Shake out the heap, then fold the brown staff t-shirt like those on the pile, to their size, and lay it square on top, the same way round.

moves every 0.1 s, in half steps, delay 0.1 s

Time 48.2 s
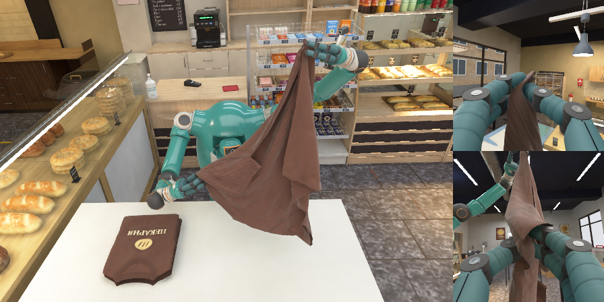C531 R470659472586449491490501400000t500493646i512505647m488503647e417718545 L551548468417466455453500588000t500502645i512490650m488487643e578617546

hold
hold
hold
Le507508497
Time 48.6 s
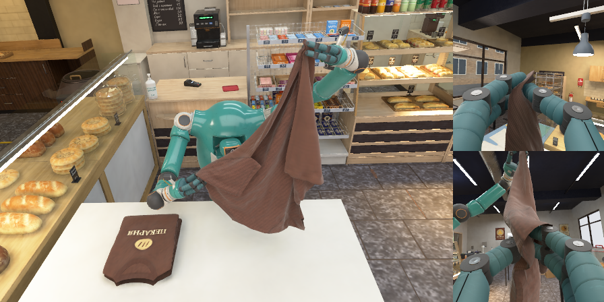C531 R471658472586449491490501400000t500493646i512505647m488503647e417718545 L551547468417466455453500588000t500502645i512490650m488487643e578617546

L500500500e511514494
hold
hold
hold
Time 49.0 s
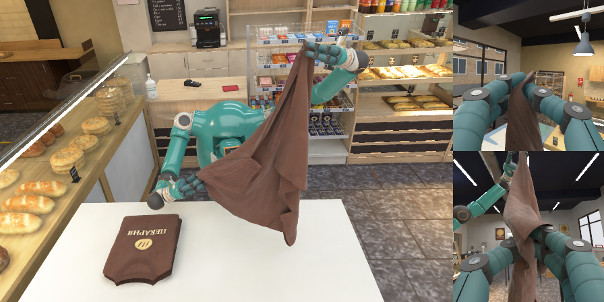C531 R471658471586449491490501400000t500493646i512505647m488503647e417719545 L552548467417466455453500588000t500502645i512490650m488487643e580618545

hold
L500500500
hold
hold
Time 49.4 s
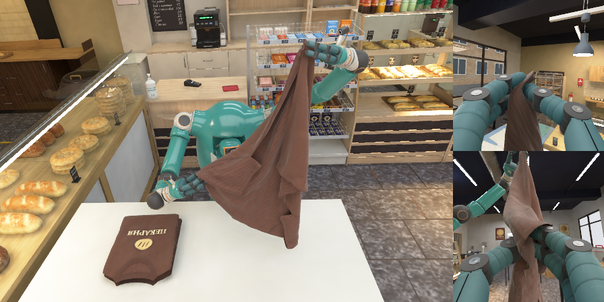C531 R471658471586449491490501400000t500493646i512505647m488503647e417719545 L552547468417466455453500588000t500502645i512490650m488487643e579618545

hold
R500500500 E492500
Le505506497 E477500
Le507508497 E466500
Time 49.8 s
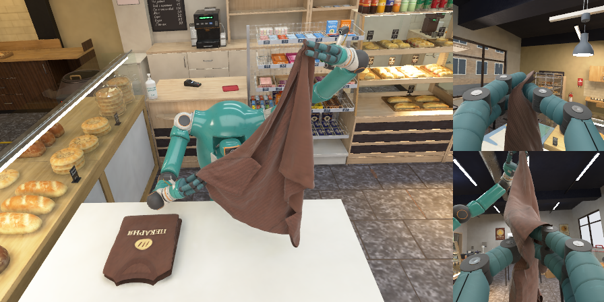C531 R471658471586449491490501400000t500493646i512505647m488503647e417719545 L552547468417466455453500588000t500502645i512490650m488487643e579617545

Le507508495 E469500
Le506508497
Le508508497
Le508508496
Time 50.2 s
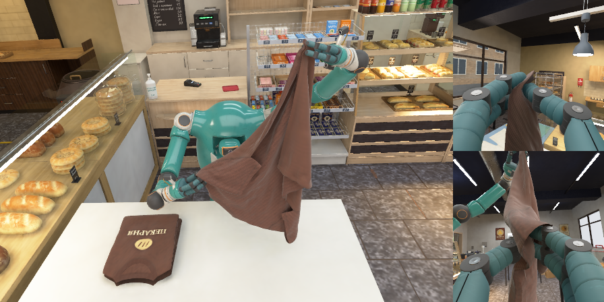C531 R471658471586449491490501400000t500493646i512505647m488503647e417719545 L552547468417466455453500588000t500502645i512490650m488487643e579617545

Le508508496
Le508508496
Le508508496
Le508508496
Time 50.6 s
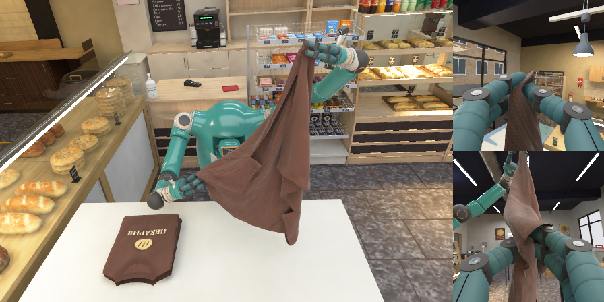C531 R471658471586449491490501400000t500493646i512505647m488503647e417719545 L551547468417466455453500588000t500502645i512490650m488487643e579617545

Le508508496
Le508508496
Le508508496
Le508508496
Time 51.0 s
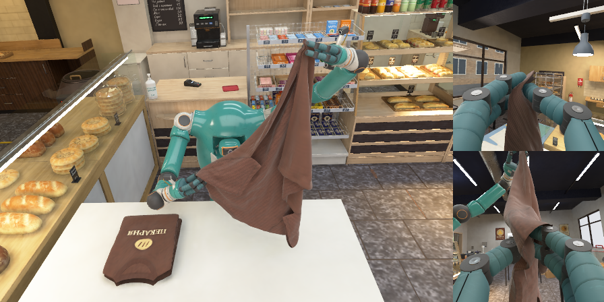C531 R471658471586449491490501400000t500493646i512505647m488503647e417719545 L551547468417466455453500588000t500502645i512490650m488487643e579617545

Le508508496
Le508508496
Le508508496
Le508508496
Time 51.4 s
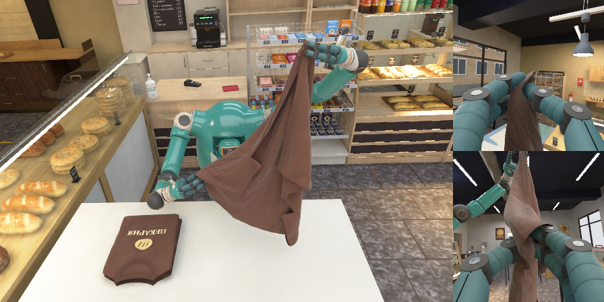C531 R471658471586449491490501400000t500493646i512505647m488503647e417719545 L552547468417466455453500588000t500502645i512490650m488487643e579617545

Le508508496
Le508508496
Le508508496
Le508508496
Le508508496
Le508508496
Le508508496
Le508508496
R490488500500504504500 L502506496500498498500e521526489
